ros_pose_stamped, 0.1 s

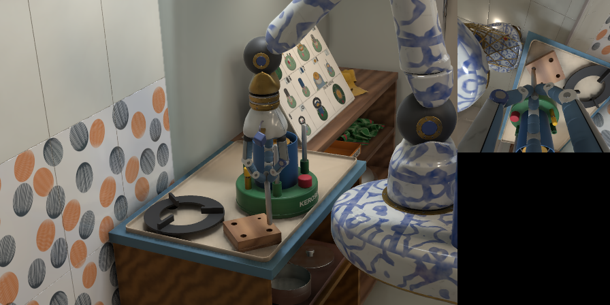R 350 113 960, 0 0 -100, 98 -18 0, 6, tips 0 -9 146, 10 5 146, -10 6 146. Base. Camera -292 1380 1610, 46 -80 -39, -88 -48 -6
pose: {position: {x: 0.3503, y: 0.1135, z: 0.9597}, orientation: {x: 0.767, y: 0.641, z: 0.000, w: 0.002}}
gripper: {position: 0.0056}
thumb: {thumb_x: 0.0000, thumb_y: -0.0090, thumb_z: 0.1458}
index: {index_x: 0.0102, index_y: 0.0053, index_z: 0.1462}
middle: {middle_x: -0.0104, middle_y: 0.0059, middle_z: 0.1460}
base: {forward: 0.0000, left: 0.0000, turn_left: 0.000}

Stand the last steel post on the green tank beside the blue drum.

pose: {position: {x: 0.3535, y: 0.1088, z: 0.9961}, orientation: {x: 0.791, y: 0.612, z: -0.001, w: 0.002}}
gripper: {position: 0.0000}
thumb: {thumb_x: 0.0000, thumb_y: 0.0046, thumb_z: 0.1382}
index: {index_x: -0.0077, index_y: -0.0047, index_z: 0.1347}
middle: {middle_x: 0.0071, middle_y: -0.0039, middle_z: 0.1346}
base: {forward: -0.0001, left: 0.0000, turn_left: 0.000}
